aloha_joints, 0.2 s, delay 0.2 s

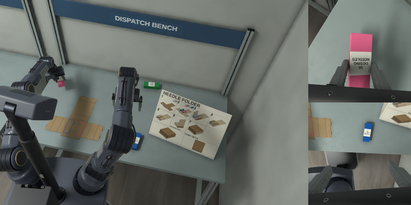R joints 17 -7 20 95 -18 93 1, 332 -295 386, 0 0 -100, 0 -100 0, 110. L joints -2 72 -9 34 -5 57 19, 750 195 85, 30 -11 -95, 31 -93 21, 42. Torso joints 575. Base. Camera -510 -383 1462, 64 -3 -77, 5 -100 8
[-0.030, 1.248, -0.156, 0.590, -0.089, 1.001, 0.335, 0.39, 0.302, -0.129, 0.342, 1.658, -0.307, 1.618, 0.025, 1.00, 0.575, 0.000, 0.000, 0.000]

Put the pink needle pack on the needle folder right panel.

[-0.030, 1.248, -0.157, 0.590, -0.090, 1.001, 0.336, 0.28, 0.301, -0.130, 0.344, 1.658, -0.306, 1.618, 0.028, 1.00, 0.575, -0.004, 0.008, 0.021]
